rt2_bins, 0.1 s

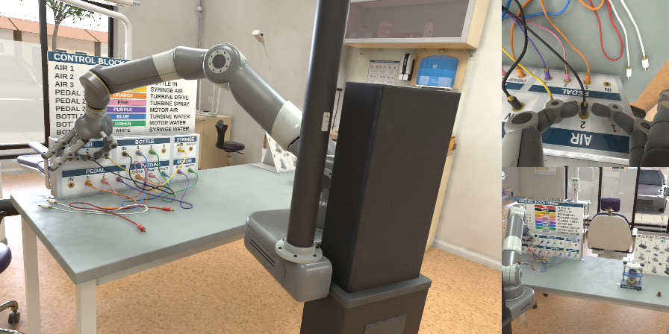R 689 492 980, 41 8 -91, -33 94 -7, 19, tips 0 -22 158, 30 124 157, 0 20 160, -30 124 158. Base. Camera -573 540 1283, 87 -44 -24, -43 -90 10

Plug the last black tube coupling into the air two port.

0 124 126 128 128 128 131 224 128 128 128 128 128 128 128 128 128 128 128 128 128 128 128
